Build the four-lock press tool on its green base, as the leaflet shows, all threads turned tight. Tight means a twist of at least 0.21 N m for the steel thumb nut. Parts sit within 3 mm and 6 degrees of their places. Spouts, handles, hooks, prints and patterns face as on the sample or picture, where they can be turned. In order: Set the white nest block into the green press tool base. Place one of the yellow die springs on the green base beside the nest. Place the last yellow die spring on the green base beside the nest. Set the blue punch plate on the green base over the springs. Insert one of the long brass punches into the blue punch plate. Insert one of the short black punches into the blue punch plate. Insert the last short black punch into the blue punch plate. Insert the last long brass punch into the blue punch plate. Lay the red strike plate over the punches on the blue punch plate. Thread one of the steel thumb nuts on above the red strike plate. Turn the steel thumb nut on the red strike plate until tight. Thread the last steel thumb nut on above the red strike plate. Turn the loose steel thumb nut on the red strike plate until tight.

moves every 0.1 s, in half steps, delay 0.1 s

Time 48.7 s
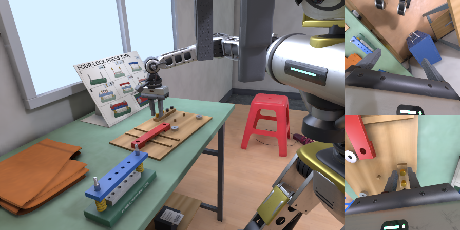C522 R474598489500600500411500545028e544530499 L511513314500600500521500402110e569476273

hold
hold
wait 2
R500492500
R500478500
R500464498
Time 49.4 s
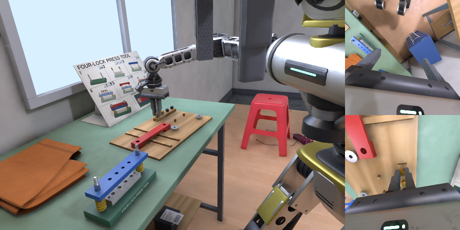C522 R474596489500600500411500545014e545530499 L511513314500600500521500402110e569476273

R499458492
R495458472
R490462445
R488466419
R486472405
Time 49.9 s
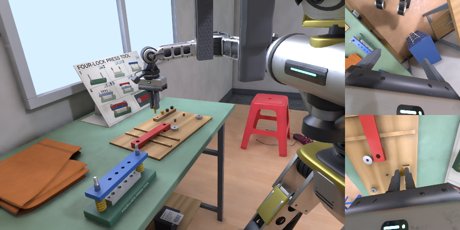C522 R472585478500600500411500545014e541529498 L511513314500600500521500402110e569476273

R483478397
R483482395
R483482395e447476471
R483482397
R483484395
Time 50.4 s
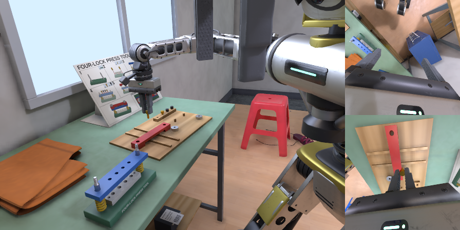C522 R468580450500600500411500545014e527523491 L511513314500600500521500402110e569476273

R483488395
R483488395
R483488395e442478442
R483490395e443478435
R483490395e447482431
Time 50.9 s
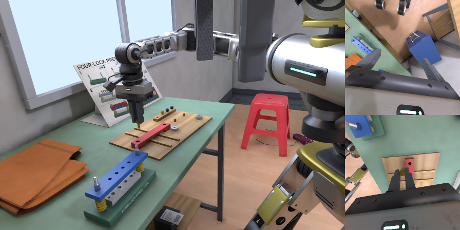C522 R463576421500600500411500545014e510518475 L511513314500600500521500402110e569476273

R483492395
R483492395
R483492395
R483494395
R483494395
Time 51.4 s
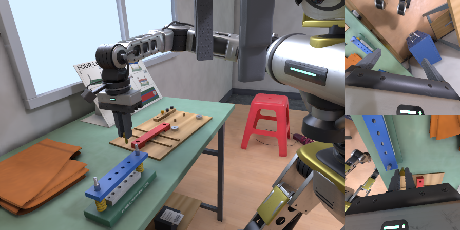C522 R459574392501600500411500545014e498516452 L511513314500600500521500402110e569476273

R483496397
R484498405
R487502417
R490504437
R494506460
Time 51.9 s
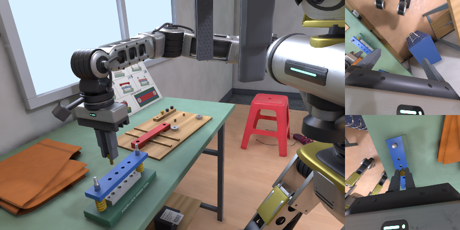C522 R456574368501600500411500545014e493517429 L511513314500600500521500402110e569476273

R496506480
R497504492
hold
hold
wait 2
R500512502
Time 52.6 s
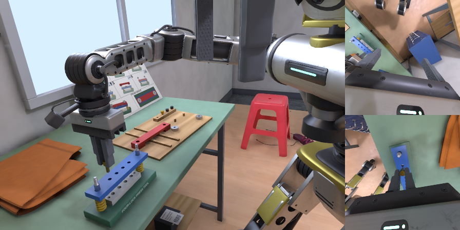C522 R455575365500600500411500545014e493518426 L511513314500600500521500402110e569476273

R500522502
R500526500
R500522500
R500522500
R500522500
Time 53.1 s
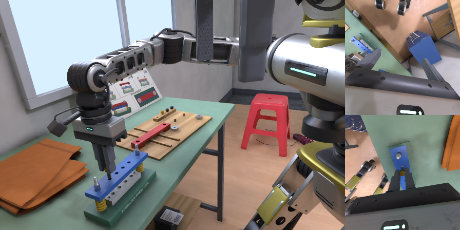C522 R455581365500600500411500545014e493521426 L511513314500600500521500402110e569476273

R500524500
R500524500
R500514500e500500498
R500504500
hold
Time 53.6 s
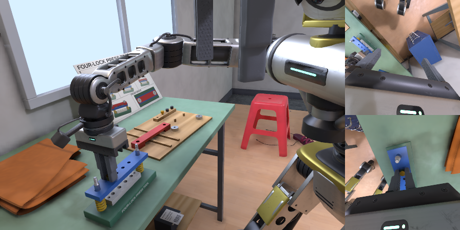C522 R455586365500600500411500545014e493522426 L511513314500600500521500402110e569476273

hold
R500500500500500500514
hold
hold
hold
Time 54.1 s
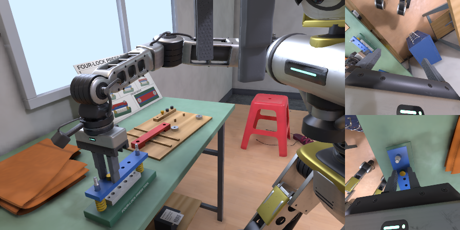C522 R455586365500600500411500545028e493522426 L511513314500600500521500402110e569476273

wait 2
R500492502
R500476502
R500468522
R500470556
R501478586
R502488602
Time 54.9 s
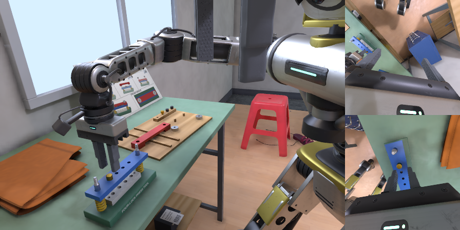C522 R455579374500600500411500545028e494518437 L511513314500600500521500402110e569476273

R505494608
R509498612
R511500611
R513502609
R513504609e544500580
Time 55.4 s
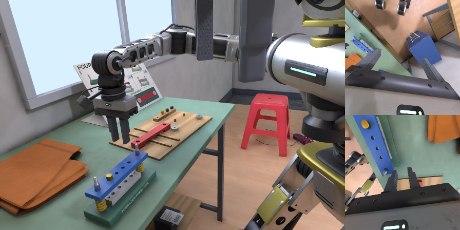C522 R457578403500600500411500545028e502518463 L511513314500600500521500402110e569476273

R515506609
R519506609
R521508608
R521508606
R523508606
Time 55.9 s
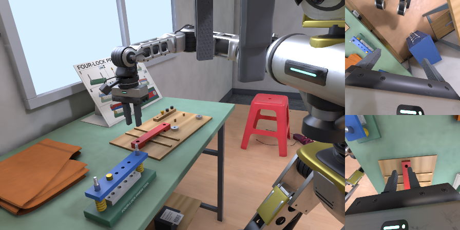C522 R462580433500600500411500545028e517521483 L511513314500600500521500402110e569476273

R525510608
R527510608
R529510606
R531512605
R531514603
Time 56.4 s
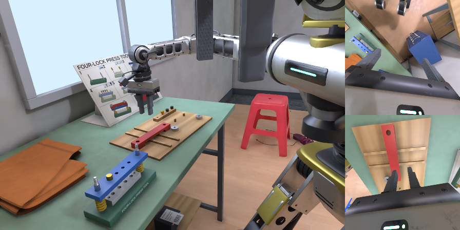C522 R469583463500600500411500545028e535527496 L511513314500600500521500402110e569476273

R533514603
R535516603
R539518603
R538518597
R535520587
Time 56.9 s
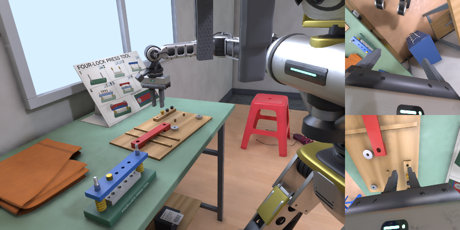C522 R479587491500600500411500545028e551531501 L511513314500600500521500402110e569476273

R529520569
R521520546e522512504 Le498500500
R511514525
R503506508
hold
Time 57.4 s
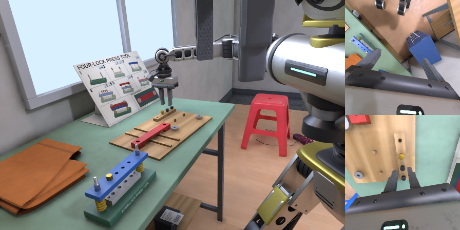C522 R484592505500600500411500545028e556533502 L511513314500600500521500402110e569476273

hold
hold
hold
R500516500
R500532498
R500534500
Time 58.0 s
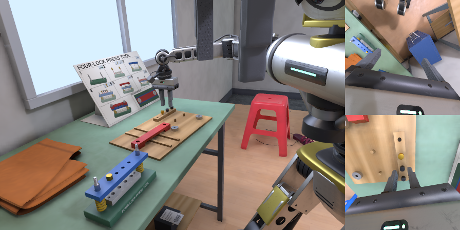C522 R484595505500600500411500545028e556533502 L511513314500600500521500402110e569476273

R500526500
R500514500
hold
hold
R500500500500500502472
hold
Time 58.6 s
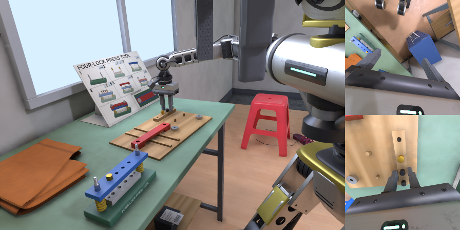C522 R484599505500600500411500545028e556533502 L511513314500600500521500402110e569476273

hold
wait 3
R500498500
R500486500
R500470498
R497462494
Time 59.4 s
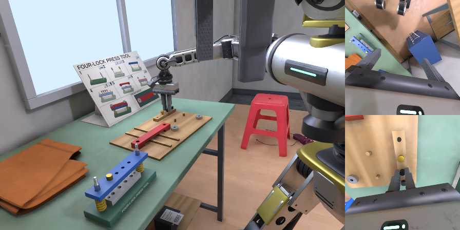C522 R484597505499600500411499545014e557533502 L511513314500600500521500402110e569476273

R493458487
R482460462
R471466435
R465472415
R464476405
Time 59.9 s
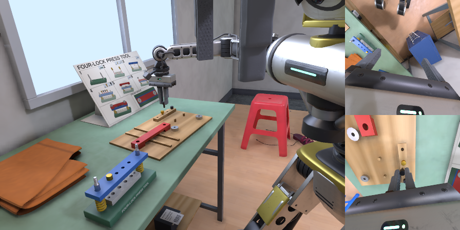C522 R480586494499600500411499545014e551531501 L511513314500600500521500402110e569476273

R464478401
R466482401
R468484399
R470486399e439476472
R471486398e441472470
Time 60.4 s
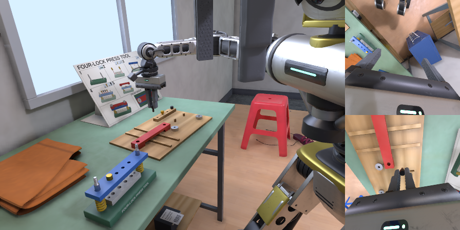C522 R471581467500600500411499545014e535526496 L511513314500600500521500402110e569476273

R473486398
R475488396
R475490396
R477490396
R481490397
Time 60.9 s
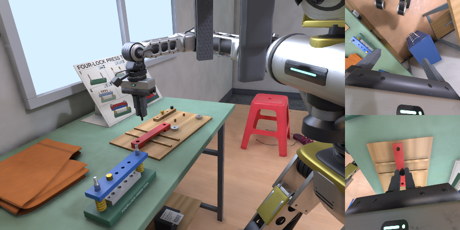C522 R464578438500600500411499545014e517521483 L511513314500600500521500402110e569476273

R483490395e443478437
R483492395
R485492395
R487494395
R489494395
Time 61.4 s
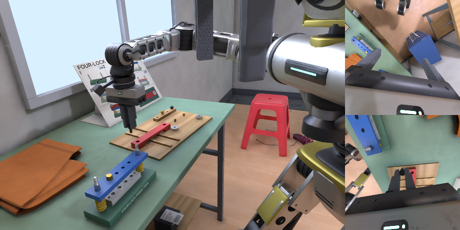C522 R459576409500600500411499545014e503517464 L511513314500600500521500402110e569476273

R491496394
R493496394
R495498396e475492412
R499500410
R501502428
